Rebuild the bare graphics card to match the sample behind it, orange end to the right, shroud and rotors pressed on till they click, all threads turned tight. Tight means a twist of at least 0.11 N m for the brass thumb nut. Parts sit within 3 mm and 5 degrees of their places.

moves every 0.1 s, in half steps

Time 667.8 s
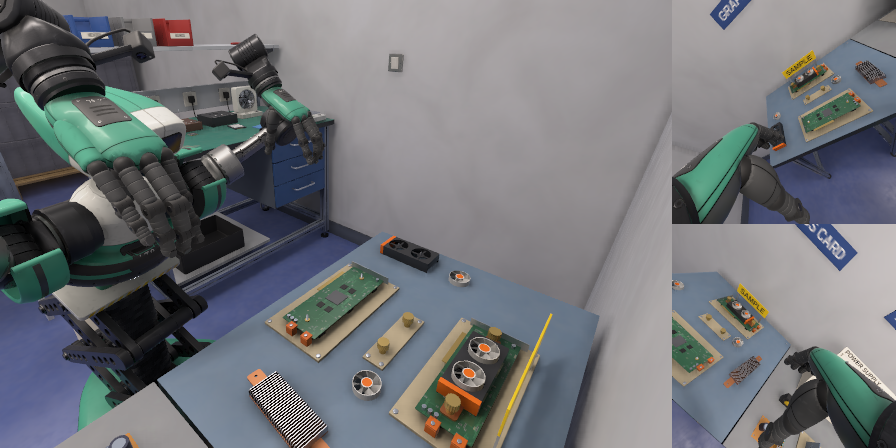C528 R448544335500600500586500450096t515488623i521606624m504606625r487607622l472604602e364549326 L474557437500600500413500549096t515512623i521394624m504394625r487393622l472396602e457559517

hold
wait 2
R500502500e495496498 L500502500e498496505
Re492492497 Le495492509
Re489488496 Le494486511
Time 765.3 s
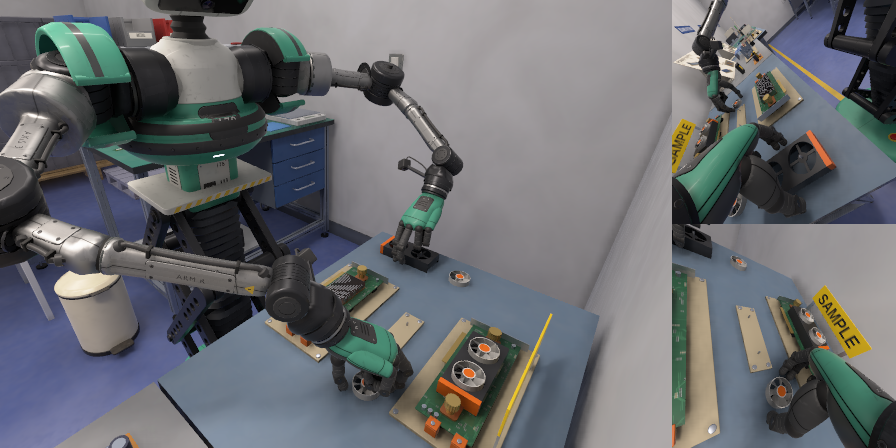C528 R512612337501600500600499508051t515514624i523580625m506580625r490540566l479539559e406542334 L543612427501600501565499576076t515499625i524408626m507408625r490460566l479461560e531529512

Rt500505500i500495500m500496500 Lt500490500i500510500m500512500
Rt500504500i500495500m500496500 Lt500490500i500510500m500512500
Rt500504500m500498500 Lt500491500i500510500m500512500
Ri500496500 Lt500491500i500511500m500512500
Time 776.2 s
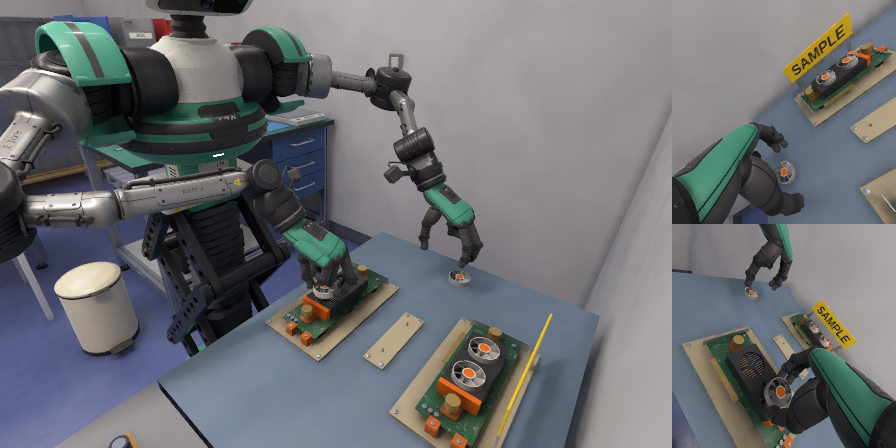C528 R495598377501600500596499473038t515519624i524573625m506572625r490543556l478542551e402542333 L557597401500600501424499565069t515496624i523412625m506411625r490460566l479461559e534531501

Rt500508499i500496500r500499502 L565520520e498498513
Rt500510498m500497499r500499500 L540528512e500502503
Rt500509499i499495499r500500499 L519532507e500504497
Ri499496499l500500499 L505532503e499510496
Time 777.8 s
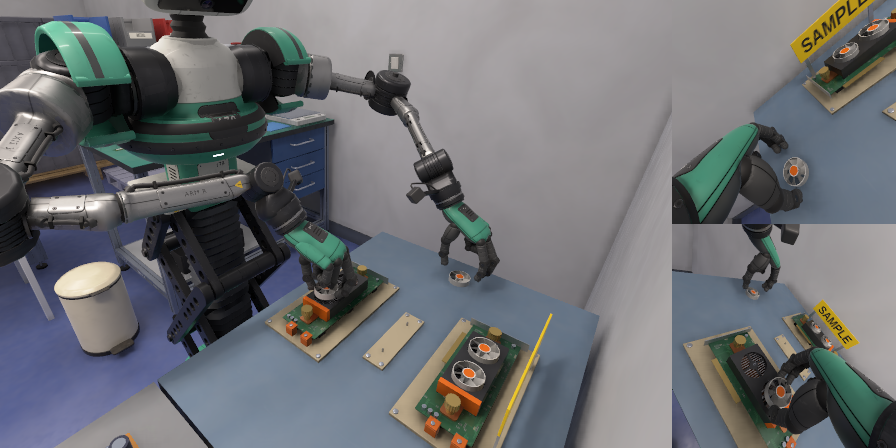C528 R495600377501600500596499473038t515520624i524573626m506572625r490542558l478541553e402543333 L566609404500600501424500565062t515491624i523414625m506413625r490460566l479461559e534533500

R500512500t500505499 L500534500l500500501
R500510500r500499501l500500501 L498528501
R500506500 L500516500r501500500
Rt501506499
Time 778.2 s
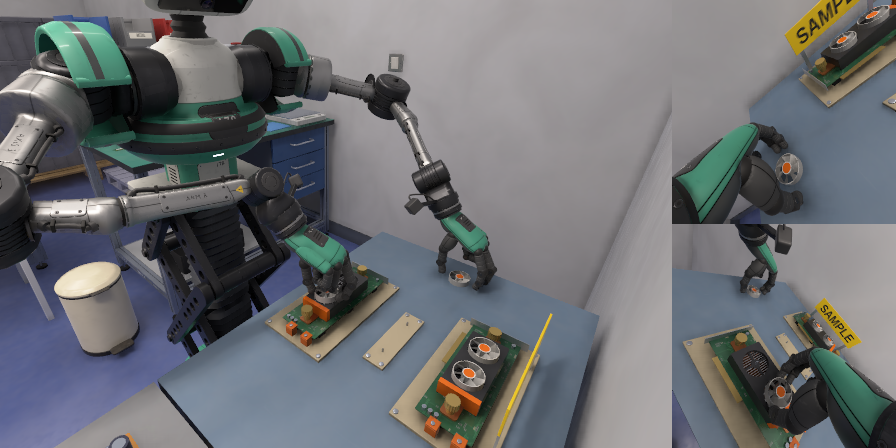C528 R496601377501600500596499473038t515519624i524573626m506572625r490541559l478541554e402543334 L566614405501600501424500565064t515493624i523414625m506413625r490460566l479461560e534536500

Rt501507499m500497499
hold
Rr500501499l501500499
Ri499496499
hold
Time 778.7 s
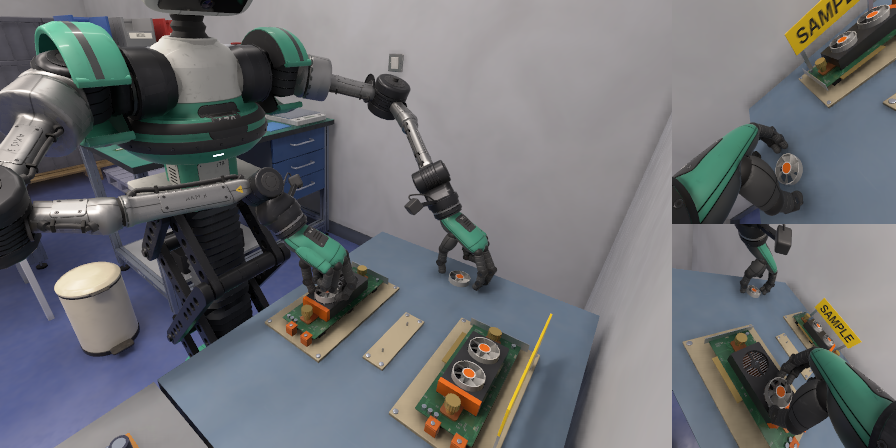C528 R496601377501600500596499473038t515520624i524573626m506572625r490542559l479541553e402543334 L566614405501600501424500565064t515493624i523414625m506413625r491460566l479461560e534536500

hold
Rt501504500i500498500m500499500 Lt500493500i500507500m500506500
Rt500501500i501500500m500500501 Lt500488500i500512500m500511500
Rt500499500i500501500m500501500 Lt500488500i500512500m500512500
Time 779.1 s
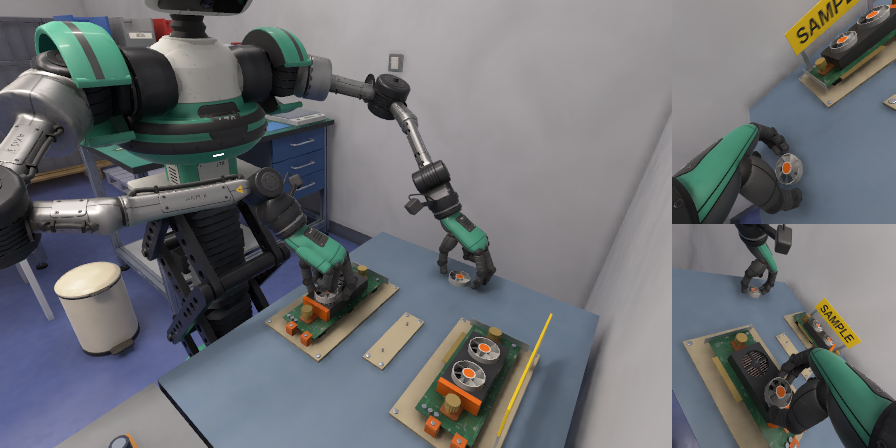C528 R496601377501600500596499473039t515519624i524573625m506572625r490542559l479541553e402543334 L566614405501600501424500565052t515487624i523421625m506419625r491460566l479461560e534536500

Rt500498500i500502500m500502500 Lt500495500i500502500m500502500l500500499
Rt500498500i500502500m500503500 Lt502480496i499509499m500509498r500500498l500500498
Rt500497500i500503500m500503500 Lt504463488i498519496m499517494r500500497l501500497
Rt500496500i500508500m500507500r500500502l500499502 Lt505456481i498525493m499523492
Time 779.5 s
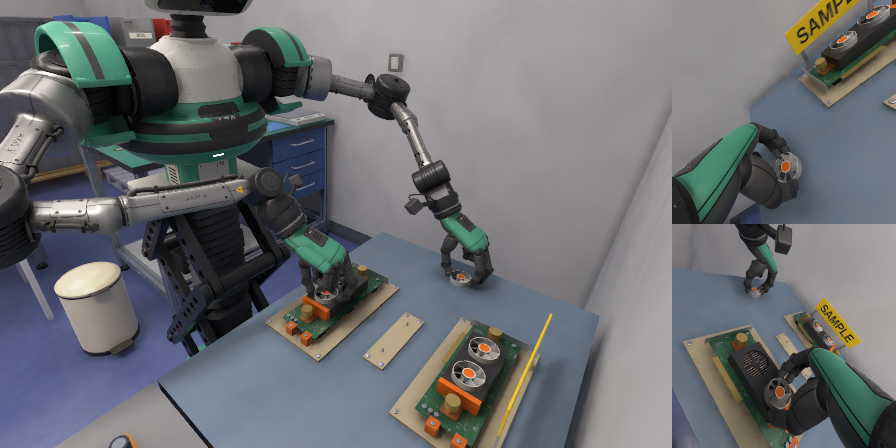C528 R496601377501600500596499473044t515517624i524575625m506575625r490542559l479541553e402543334 L566614405501600501424500565036t515477624i523426625m506425625r491460564l479461558e534536500

Ri500508500r500500503l500499504 Lt504462485i498521494m499519493r500500497l501499497
Rr500501504 Lt503466488i498519495m500518495r499500497
Ri500503500m500501500r500500502l500499504 Lt502474492i499515497m500514496l500500498
Rr500500502l500500502 Lt501482495i499511498m500509498r500500497l500500498
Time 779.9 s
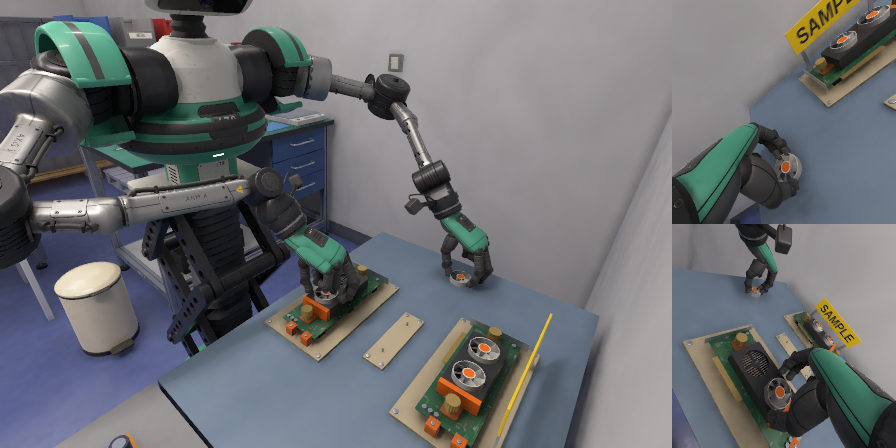C528 R496601377501600500596499473053t515514624i524583625m506581625r490542563l479539558e402543334 L566614405501600501424500565035t515477624i523427625m506426625r490460561l479460555e534536500

Rl500500502 Lt500487497i499508498m500507498l500500498
R500496500i500498500r500499502 Lt500491498i499506499m500505499r500499497l500499498
R500486500i500497500 Lt500494499i500504499m500503499l500499498
R507480499 Lt500495500i500503500m500502500
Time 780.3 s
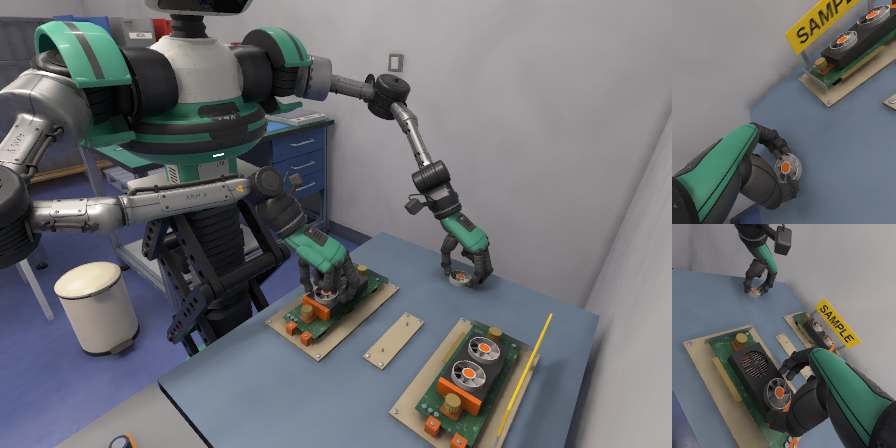C528 R496600377501600500596499473053t515513624i524582625m506581625r490541565l478539559e402543334 L566614405501600501424500565037t515479624i523427625m506426625r490459558l479459552e534536500

R522482494r500499501 Lr500498499
R533490492 Lt500492499
R539496490 Lt501494498
R532506491 Lt501495499m500502499r500500501l500500501
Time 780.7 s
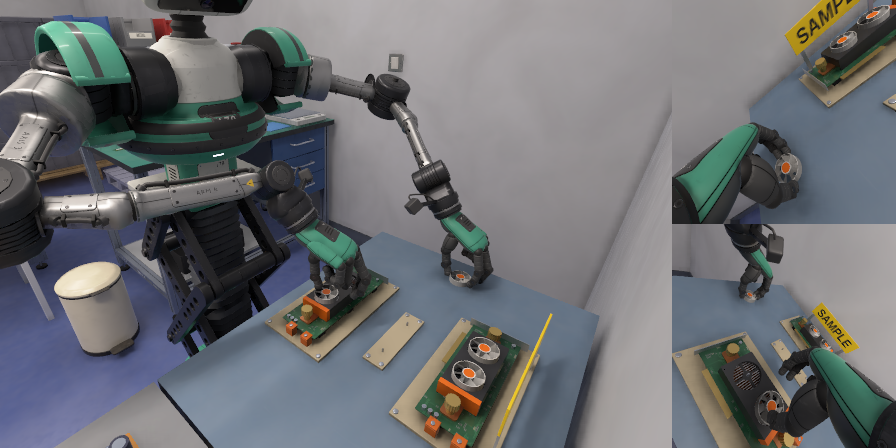C528 R501598376501600500596499473052t515513624i524581625m506581625r490540566l478539559e406543334 L566614405501600501424500565038t515479624i524427626m506426626r490458557l478459552e534536500

R517512495 Lt501497499i500502499r500501502l500500502
R504516499 Lt500493499i499503499m500503499
R500518500e500502500 Lt501489498i499505499m500504499r499500500l501500500
R497522500t501501500 Lt501484497i499508499m500507499r499499499
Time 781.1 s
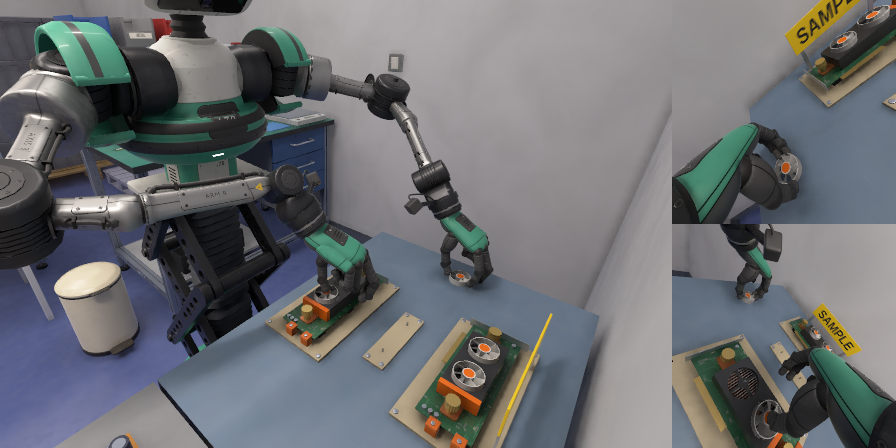C528 R504599375501600500596499474054t514512624i524581625m506581625r490540566l478539559e408543335 L566614405501600501424500565038t515479624i523427625m506426625r490458559l478459553e534536500

R497524500 Lt501483496i499509498m500508498r500499498l500499498
R499520498t502501501 Lr500499498
R499516498t503502501 Lt501486497i499508499m500507498
R496502498500500497500 Lt501488498i499507499m500506498
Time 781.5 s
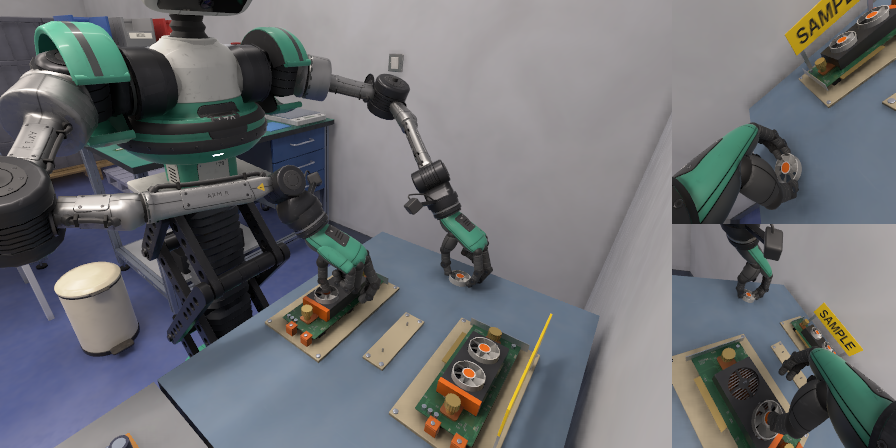C528 R504600375500600500596500474054t513512624i524581625m506581625r490540566l478539559e409543335 L566614405501600501424500565036t515478624i523427625m506426625r490457557l478458551e534536499

R496484498 Lt501489498i499506499m500505499
R499466498t503502501 Lt501490498
R500456500t501500500 Lt501491498i500504499m500503499
R498468501t499499500 Lt501492499
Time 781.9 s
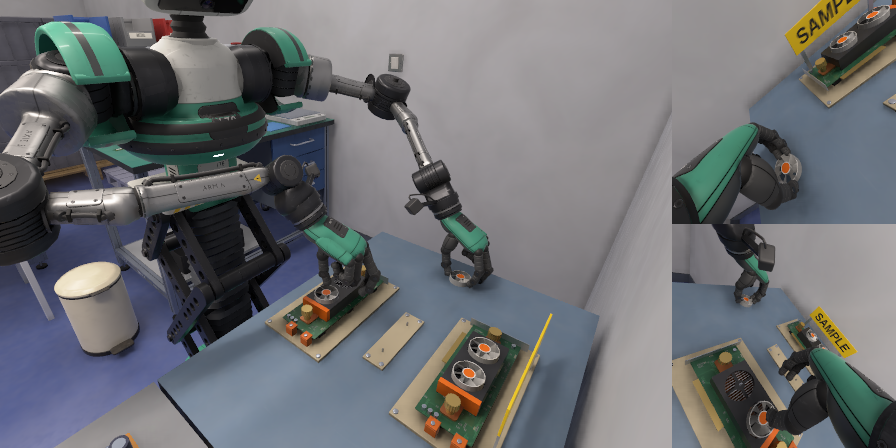C528 R504594375501600500596499474051t516515625i524581625m506581625r490540566l478539559e408541334 L566614405501600501424500565037t515479624i523428625m506426625r490457556l478458551e534536500

R498484501 Lt501493499
Lt501490498i499505499m500504499
Lt501488498i499506499m500505499
Lt501487498
hold
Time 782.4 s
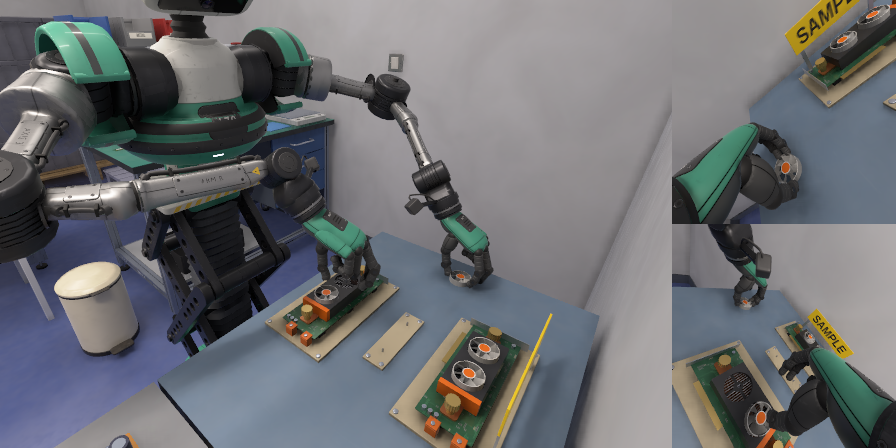C528 R504592375501600500596499474052t515514625i524581625m506581625r490540566l478539559e407540334 L566614405501600501424500565037t515479624i523427625m506426625r490457556l478458551e534536500

Lt501488498
Lt501490498
Lt501491498i499505499m500504499
R500508500 L500492500t501492498
R500522500 L500480500t501492499
R500532500 L500464500t501490498
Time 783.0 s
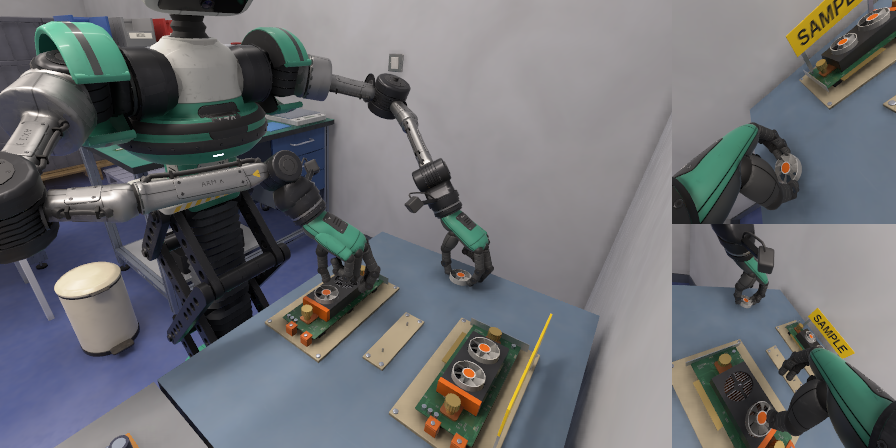C528 R504594375501600500596499474052t515514625i524581625m506581625r490540566l478539559e407541334 L566612405501600501424500565037t515479624i523427625m506426625r490457556l478458551e534535500

R500532500e503508503 L500452500t501487498i500507499m500506499
R500528500 L494446502
R501522502 L484446503
R500518503 L464454505t501489498i499506499m500505499e500478516
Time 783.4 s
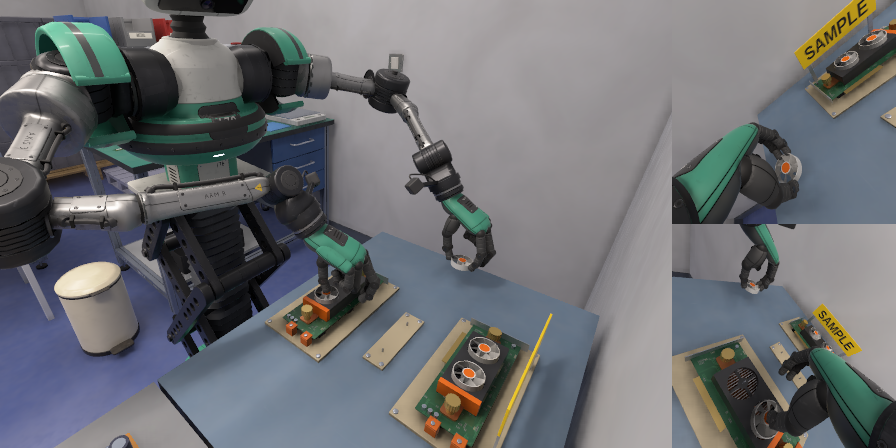C528 R504599375501600500597499474053t515513625i524581625m506581625r490540566l478539559e408543334 L565602405501600500424501565037t515479624i524428625m506426625r490457556l478458551e534532503

R497524500 L439466506t501492499i499505500m500504499
R496528498 L414482509t500493499i499504500m500503499
R496530498t502501500 L397494510t500495499i499503499m500502499
R496526498 L400500511t500496499r500501501l501501501
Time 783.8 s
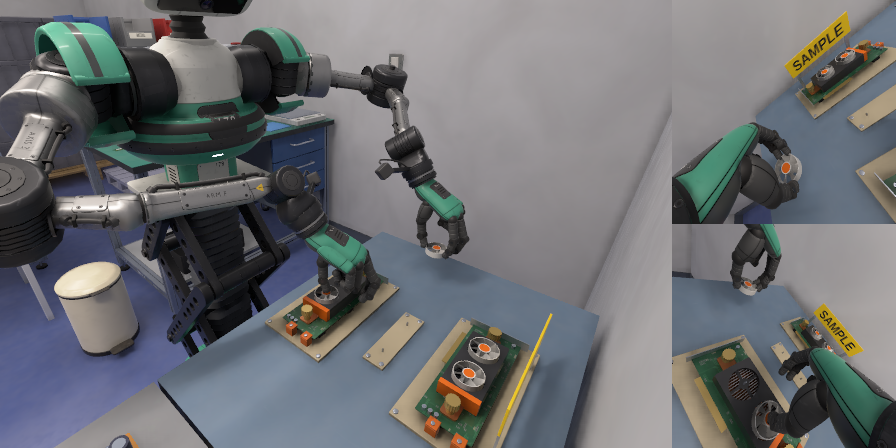C528 R504600375500600501597500474053t513512624i524581625m506581625r490540566l478539559e408543335 L549597407502600500424501565038t515479624i523427626m506426625r490457556l478458551e533530506

R496518498t503502501 L419502508t500497500i500502500m500501500r500501503l501501502
R496504498 L449502505t501493499i500503500m500502500r500501503l501501503
R497484497t503501501 L477502501t501489498i500505499m500504499l500500501
R499466498t503500501 L494500500t501488498i499506499m500505499r500499499l500500499
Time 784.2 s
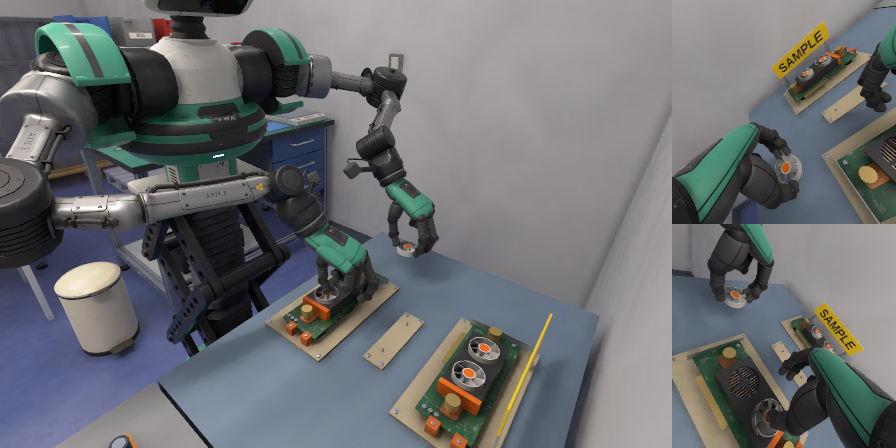C528 R504599375500600501597501474051t515514625i524581625m506581625r490540566l478539559e408543334 L537597408501600500424501565037t515479624i524427626m506426625r490458560l479459554e533532507

R500456500t501499500 Lt501491499i499505499r500499498
R498468501t499499500 Lt501492499m500504499r500499497l500499498
R500484500 Lt501494499i500504499m500503499
Lt500495499i500503499m500502499r499500500
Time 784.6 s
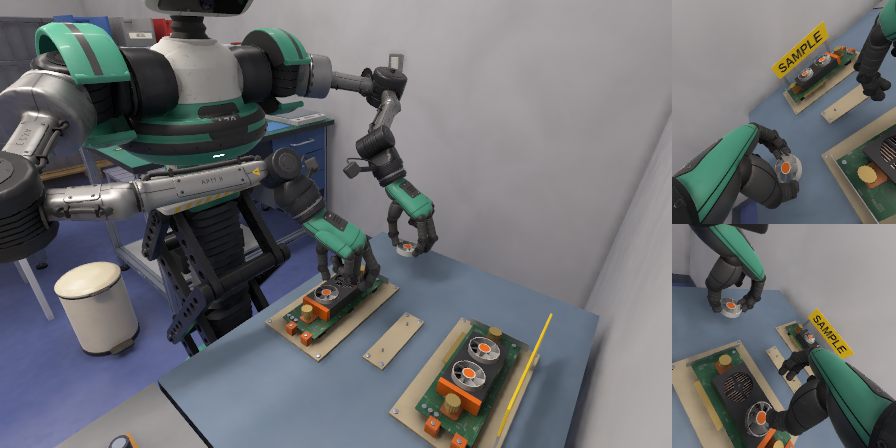C528 R504592375501600500596499474052t516514625i524581625m506581625r490540566l478539559e408540334 L537597408501600500424501565037t515479624i523427625m506426625r490457557l478458552e533532507

Lt500496500i500502500r500501502l501501502
Lt500495499
Lt501491498i499504499m500503499
Lt501492498r500499499l500500499
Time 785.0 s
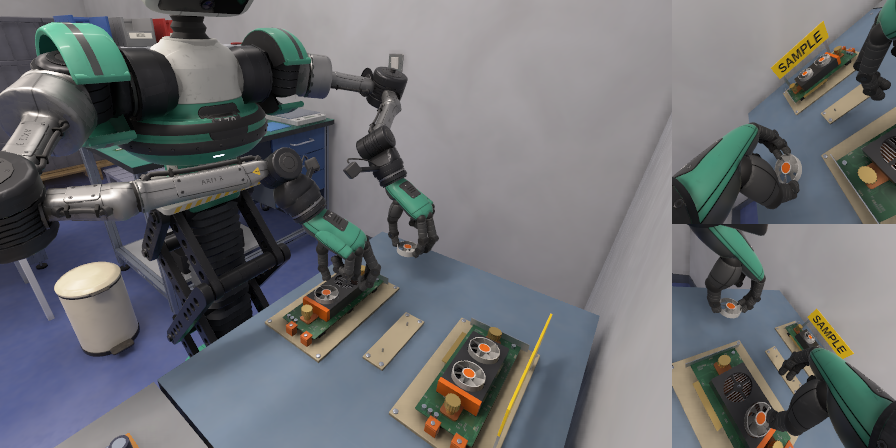C528 R504592375501600500596499474052t515514625i524581625m506581625r490540566l478539559e408540334 L537597408501600500424500565038t515479624i524427625m506426625r490458559l479459553e533532507

hold
Lt501489498i499506499m500505499l500499499
R489496491 L490500495t501483497i499509499m500508499r500500499
R472492474e464484489 L473500484t501481496i499510498m500508498l500499499
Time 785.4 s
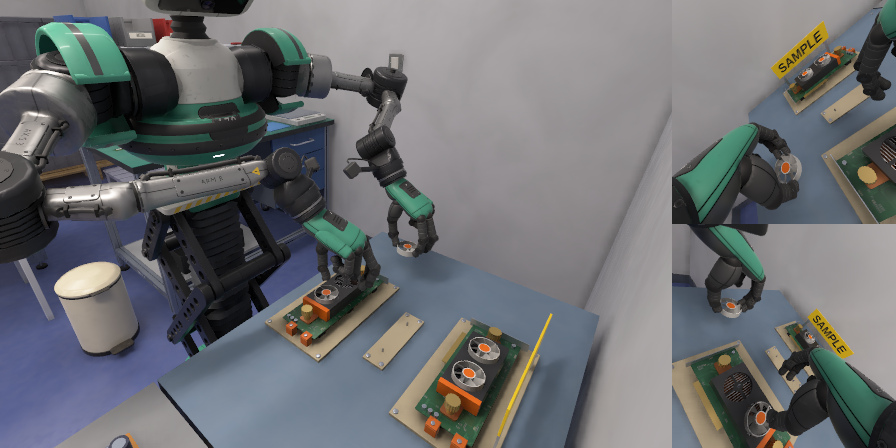C528 R503592374501600500596499474052t515514625i524581625m506581625r490540566l478539559e407540333 L536597407501600500424500565037t515478624i523427625m506426625r490457557l478459552e533532506

R451488453e434474483 L449500473t501483496r500500499
R429484435 L429502461t501487498i499507499m500506499r500499499e509510441
R414480421 L415504452t501490498i499505499m500505499e509516423
R409476415 L407502446t501492498m500504499e504522411
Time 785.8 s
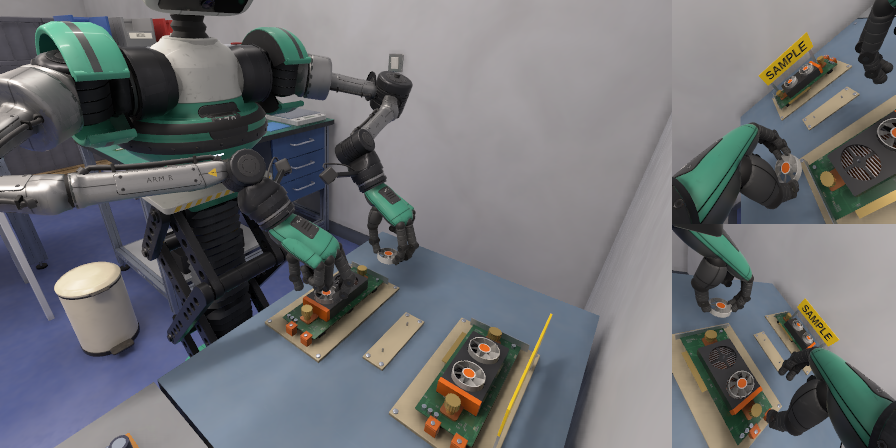C528 R490589362502600500596498474052t515514625i524580625m506581625r490540566l478539559e389534330 L523598400501600500424501565037t515478624i523428625m506426625r490457556l478458551e535534495

R409480415 L408504450501500502500t500494499i500504499m500503499e499526411
R412480418 L421506455t500495500i500503500m500502500r500501501l501501501e494524420
R422482427 L440510468t500492499i500504500m500503499r500501502e490522437
R439484442 L459510478t501490498r500501501e491516457
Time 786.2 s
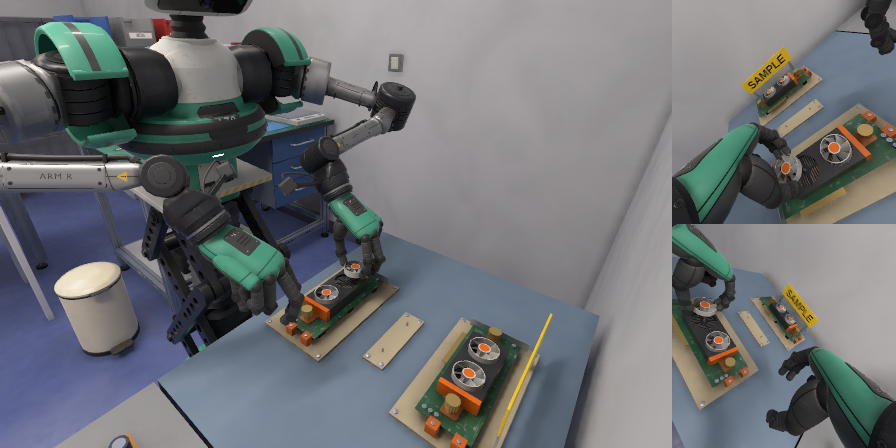C528 R473585345502600500596498474052t515514625i524580625m506581625r490540566l478539559e365527334 L507599391500600501424500565038t515479625i524428626m506426626r490458557l478459552e534539479

R461490462 L478508487t501493499e494508476
R483496483 Lt501495499i499503499m500502499
L500502500t500496499r500500501l500500501
Lt500497500i500502500m500502500r500501502l500501502
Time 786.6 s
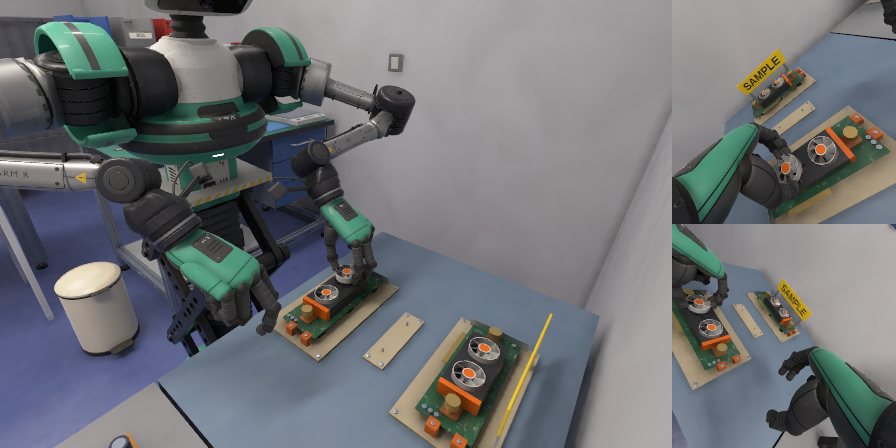C528 R467584340502600500597499474052t515514625i524580625m506581625r490540566l478539559e359525336 L504600389500600500424500565038t515479624i523427625m506426625r490458558l479459552e533540475

Lt500493499i500503500r500501502
Lt501489498i500505499m500505499
Lr499499498l500499499
Lt501493499i499504499m500504499
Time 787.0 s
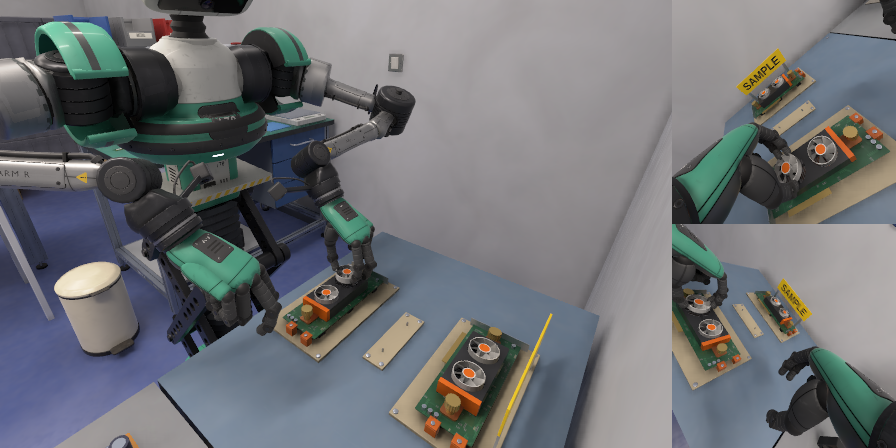C528 R467584340501600500596499474052t515514625i524580625m506581625r490540566l478539559e359525336 L504600389500600500424500565037t515479624i524428625m506426625r490459559l478460554e533540475

Lt501495499m500503499
hold
Lt500495499i500503499r500500501
Lt500491499i500504500
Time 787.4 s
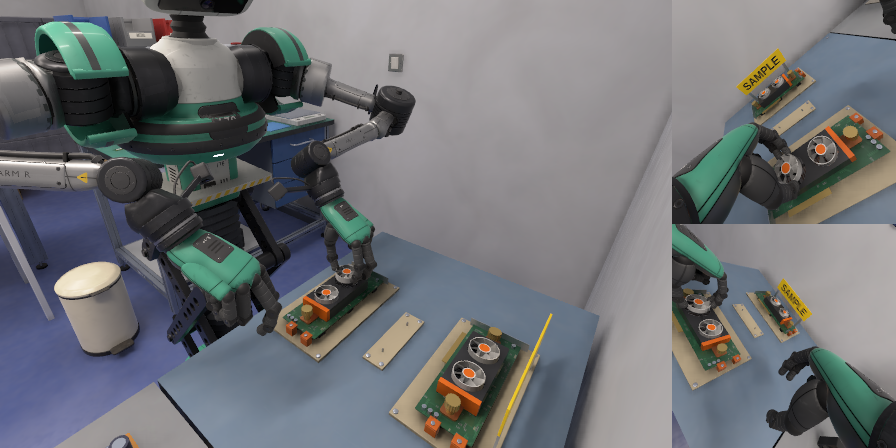C528 R467584340501600500596499474052t515514625i524580625m506581625r490540566l478539559e359525336 L504600389500600500424500565038t515480624i523428625m506426625r490458558l478459553e533540476

L500500500t500488498i499505499m500504499r500500499l501500499
L500504500t501487498i499506499m500505499r500499498
L500508500t501490498m500505499
L500512500t501492498i499505499m500504499l500499499
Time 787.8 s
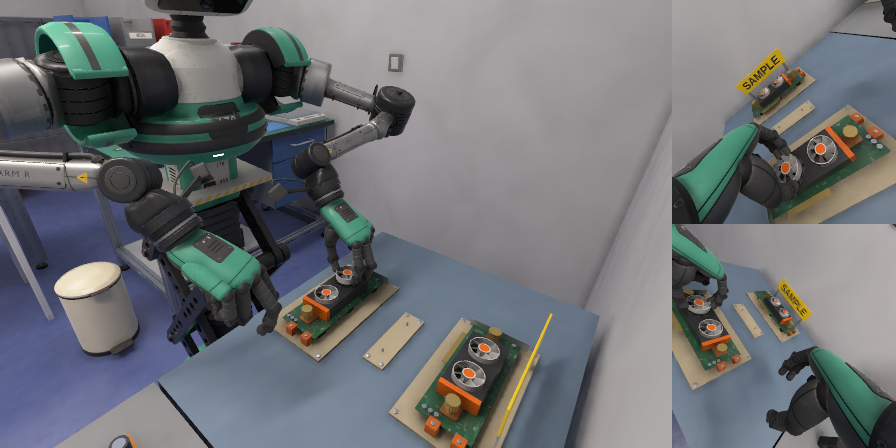C528 R467584340501600500596499474052t515514625i524580625m506581625r490540566l478539559e359525336 L504601389500600500424500565037t515479624i523428625m506426625r490457557l479459552e533541476

L500512500t501493499i499504499
L498508501t501494499m500503499
L500504500t500490498m500504499l500500501
Lt500488498i500505499
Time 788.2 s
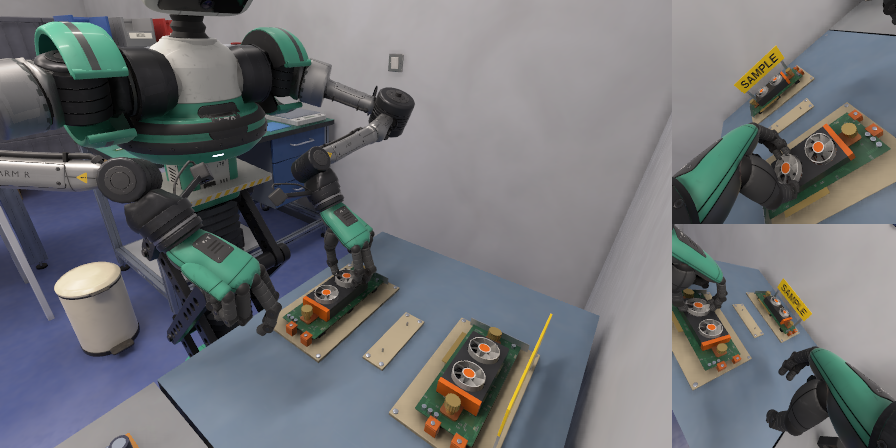C528 R467584340501600500596499474052t515514625i524580625m506581625r490540566l478539559e359525336 L504603389500600500424500565037t515479624i523428625m506426625r490457557l478458551e533542476

Lt501487498i500506499m500505499l501500500
Lr500500499
Lt501488498l500500499
Lt500490498i499505499m500504499
Lt500491499
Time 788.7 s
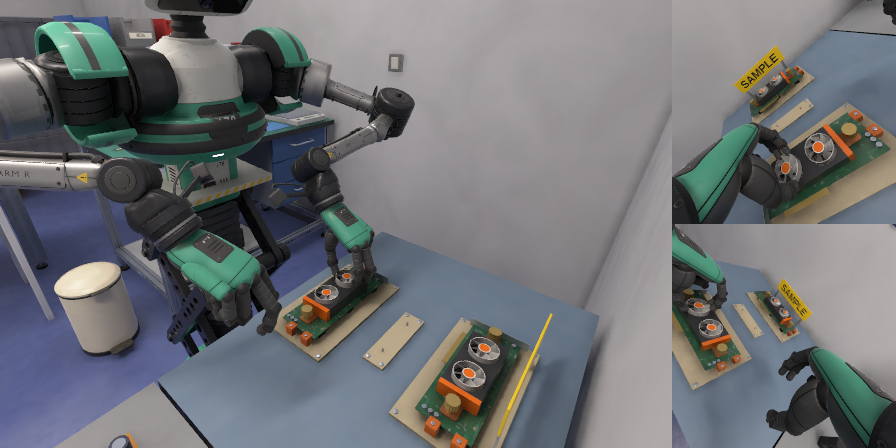C528 R467584340501600500596499474052t515514625i524580625m506581625r490540566l478539559e359525336 L504603389500600500424500565037t515479624i524428625m506426625r490457556l478458551e533542475

Lt500493499i499504500m500503500
L500500500t500496500i500502500m500502500
Lt500499500i501500500m500500499
Lt500500499i500499500m500499500
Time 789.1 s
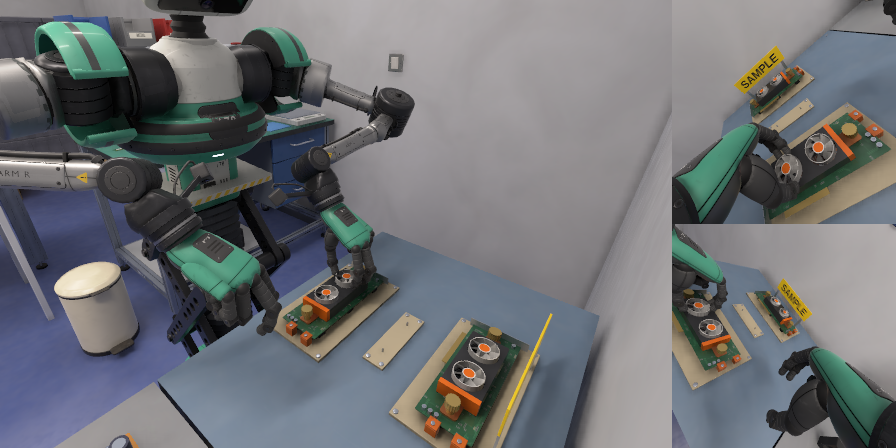C528 R467584340501600500596499474052t515514625i524580625m506581625r490540566l478539559e359525336 L504603389500600500424500565039t515480625i524428625m506426625r490457556l478458551e533542475

Lt500501500i500498500m500498500
Lt500502500i500497500m500497500
Lt500502500i500496500m500497500
Lt500505500i500494500m500493500r500501504l501502502
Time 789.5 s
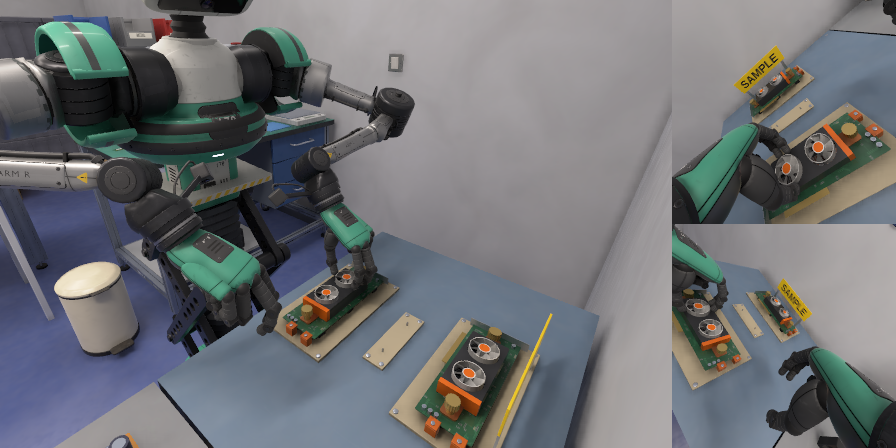C528 R467584340501600500596499474052t515514625i524580625m506581625r490540566l478539559e359525336 L504603389500600500424500565044t515483624i524424625m507423625r490457556l478458551e533542475

Ll500501503
Lm500496500r500503504l501502506
Lm500501500r500501505l500500504
L500494500r500501505
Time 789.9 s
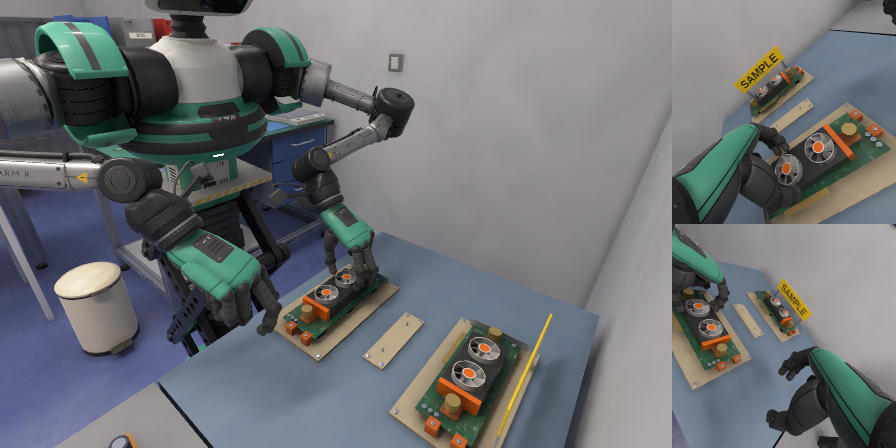C528 R467584340501600500596499474052t515514625i524580625m506581625r490540566l478539559e359525336 L504603389500600500424500565052t515486624i524420625m507419625r490460563l478460557e533542475

L500484500r500500504l500500502
L506478495
L515482487
L525490480r500500501l501500501
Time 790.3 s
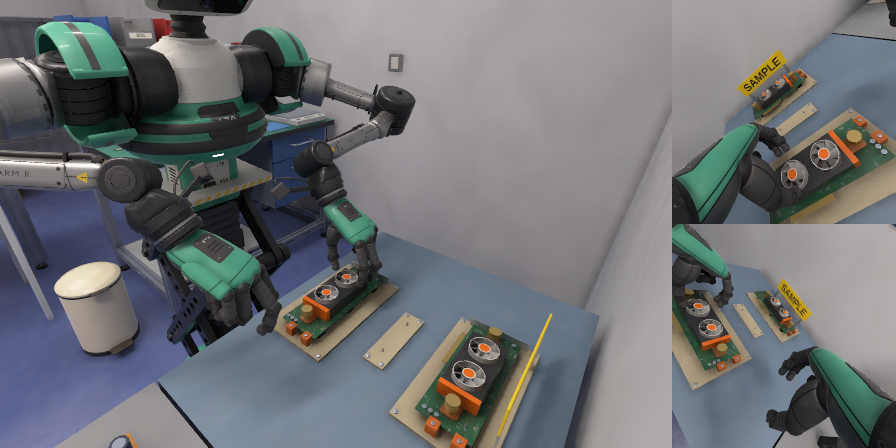C528 R467584340501600500596499474052t515514625i524580625m506581625r490540566l478539559e359525336 L506600387500600500424500565052t515486624i524420625m506420625r490460566l478460558e533540475

L531498475
L528504478
L516512488l500501501
L507516496
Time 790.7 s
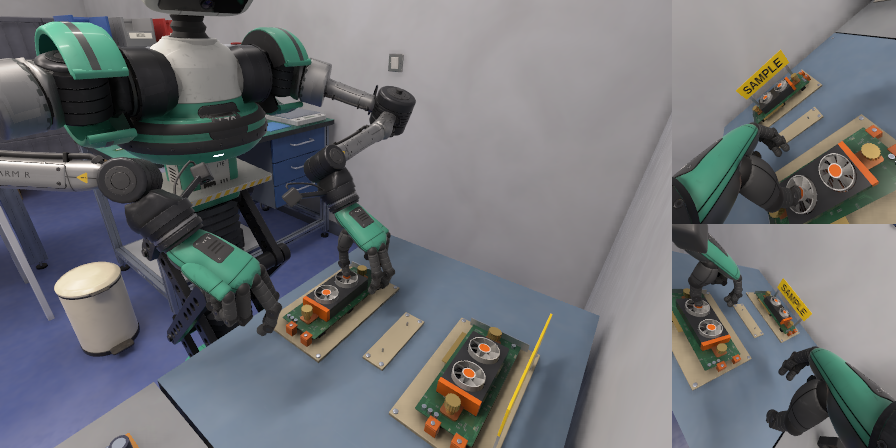C528 R468584340501600500596499474052t515514625i524580625m506581625r490540566l478539559e359525336 L511601383500600501424500565052t515487624i524420625m506420625r490460566l478461559e533540474

L500518500e500500500
L500520503
L500522503
Lt501499500
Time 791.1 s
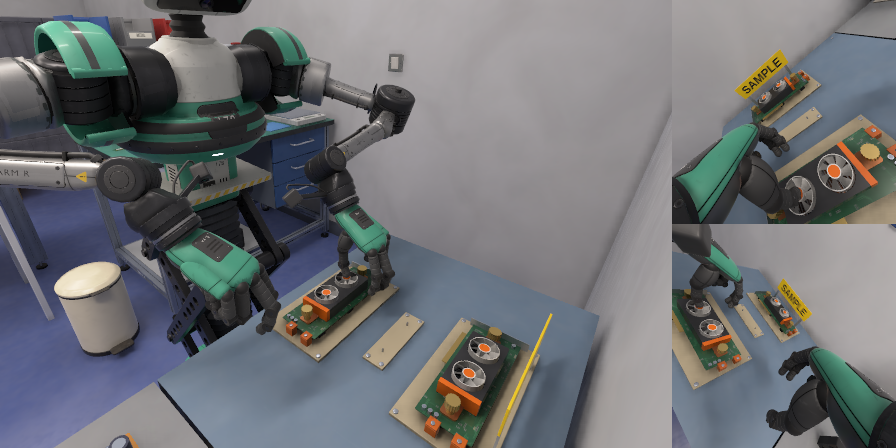C528 R467584340501600500596499474052t515514625i524580625m506581625r490540566l478539559e359524336 L511601383499600500424499565053t514487624i524420625m506420625r490460566l478461560e533540474

L503514503
L501502504t502499501
L501482504
L501464502t501499501
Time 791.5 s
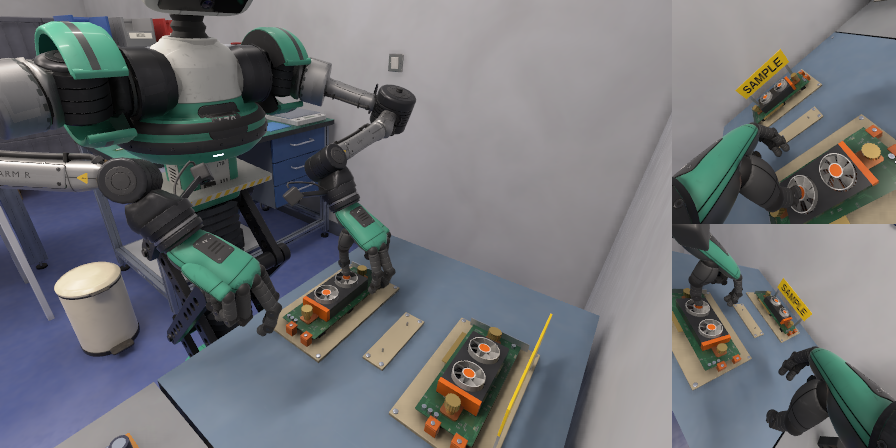C528 R468584340501600500596499474052t515514625i524580625m506581625r490540566l478539559e359525336 L511599384500600501424499565052t515486625i524420625m506420625r490460566l478461560e533539474

L500456500
L498468501t500500499
L500484500
L500496500
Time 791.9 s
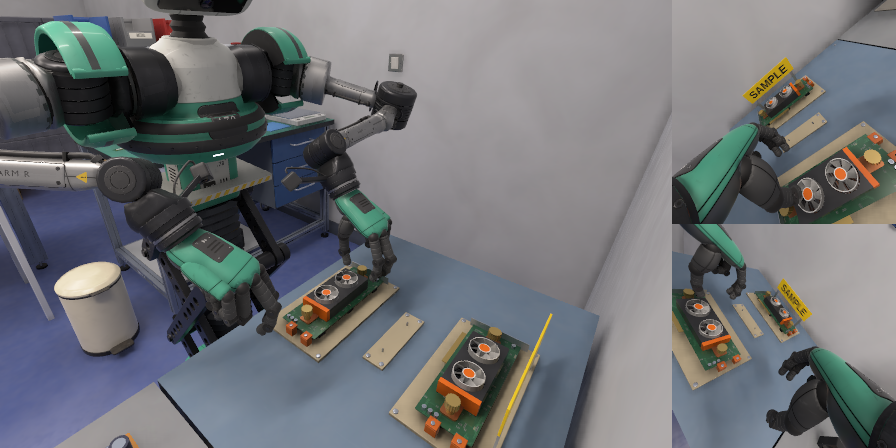C528 R467584340501600500596499474052t515514625i524580625m506581625r490540566l478539559e359525336 L511594384500600500424500565051t516486624i524420625m506420625r490460566l478461560e534537475

Lt499501500
hold
hold
L512494519500506500500
L527490543500512500500e513480563
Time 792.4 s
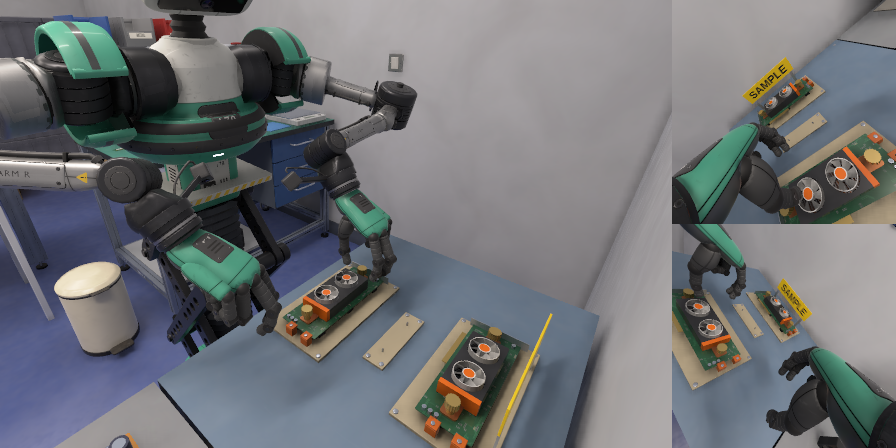C528 R467584340501600500596499474052t515514625i524580625m506581625r490540566l478539559e359525336 L512594385500600501425500566052t515487624i524420625m507420625r490460566l478461560e534537476

L545484567500516500500e514470597
L554482583500520500500e505468621
L562478595498524501500e490466640
L563478599498526501500
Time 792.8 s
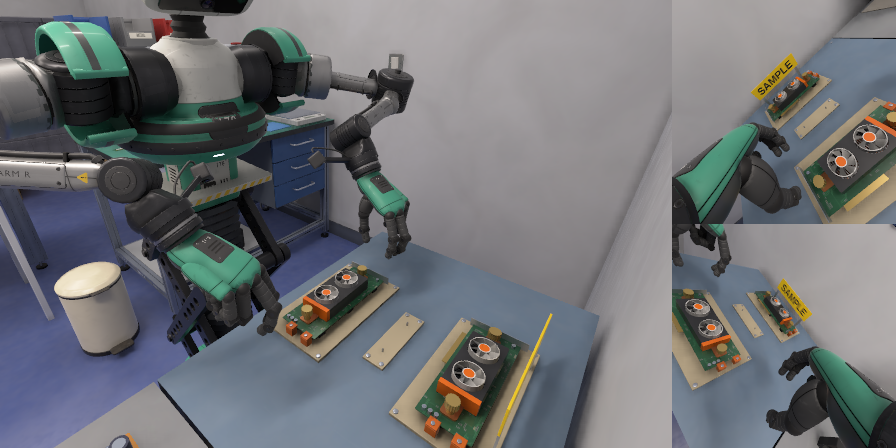C528 R468584340501600500596499474052t515514625i524580625m506581625r490540566l478539559e359525336 L522590401500600500435500576052t515487624i524420625m507420625r490460566l478461560e535530500

L563478596500524500500
L559480589500522500500
L549482574500520500500
L538486555500514500500
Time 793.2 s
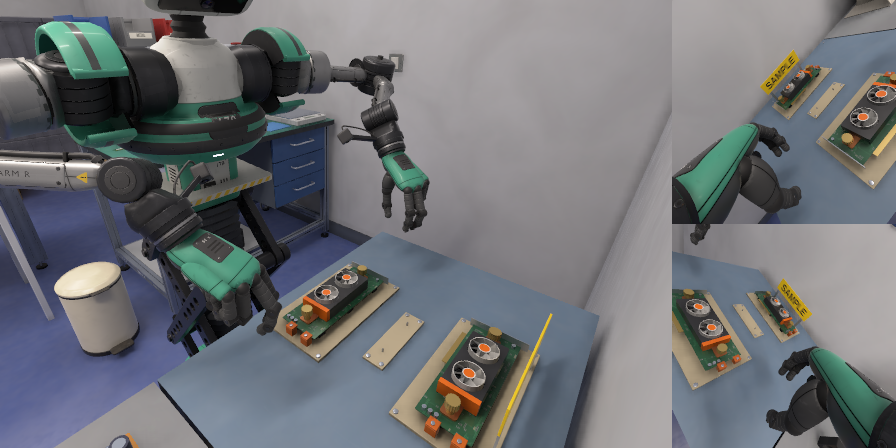C528 R467584340501600500596499474052t515514625i524580625m506581625r490540566l478539559e359525336 L534586419501600500448500585052t515487624i524420625m507420625r490460566l478461560e526525524

L521492530501508502500
hold
hold
hold
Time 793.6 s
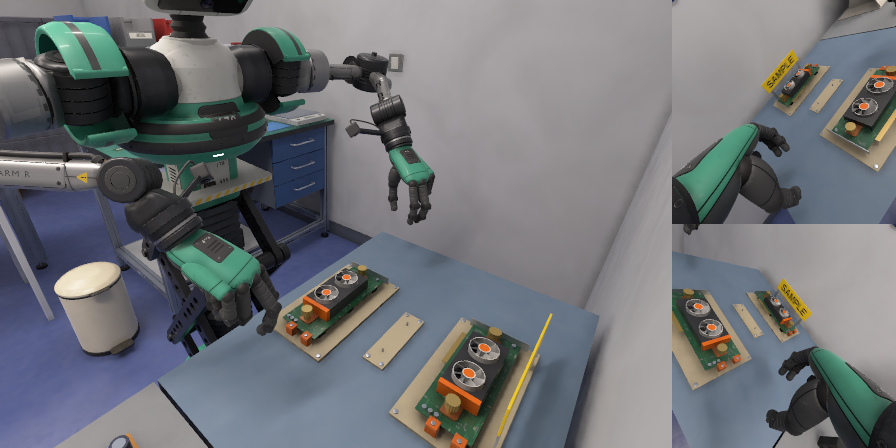C528 R467584340501600500596499474052t515514625i524580625m506581625r490540566l478539559e359525336 L536585423500600500451500587052t515487624i524420625m507420625r490460566l478461560e523523528

hold
hold
hold
hold
